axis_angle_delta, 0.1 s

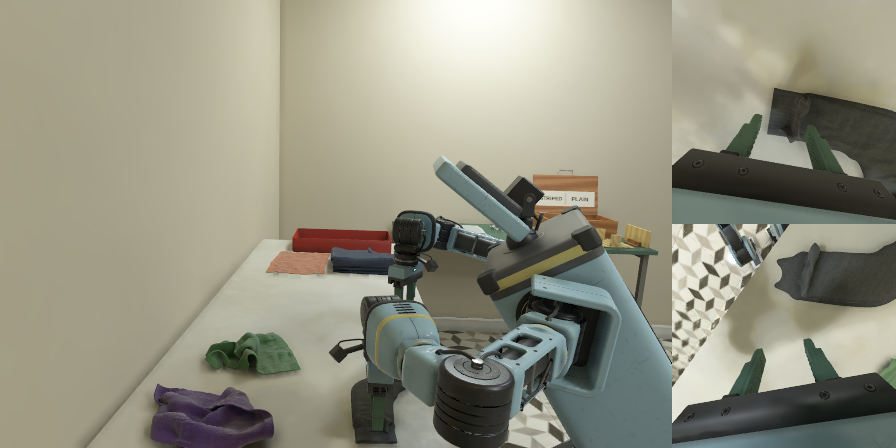R 423 -59 138, -1 0 -100, 26 97 -1, 54. L 382 330 51, 0 2 -100, 34 -94 -2, 60. Base. Camera 155 1176 597, 35 -92 -19, -93 -36 3

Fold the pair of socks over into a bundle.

right position: 0.1 3.0 -0.2; rotation: 0.01 0.01 1.00 1.3
left position: 0.0 0.3 1.0; rotation: -0.71 0.09 -0.70 0.7
base: 0.0 0.0 0.0
